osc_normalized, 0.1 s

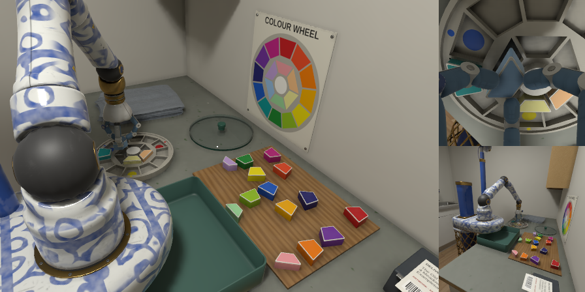R 246 456 60, -1 0 -100, 61 -79 0, 28, tips 0 -23 132, 19 10 132, -19 11 132. Base. Camera 71 -413 614, 45 69 -56, 85 -53 3

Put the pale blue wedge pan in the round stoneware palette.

[-0.004, -0.001, 0.000, 0.000, 0.000, 0.000, 0.81, 0.000, -0.007, -0.001, 0.006, 0.000, 0.006, -0.006, 0.006, 0.006, 0.000, 0.000, 0.000]
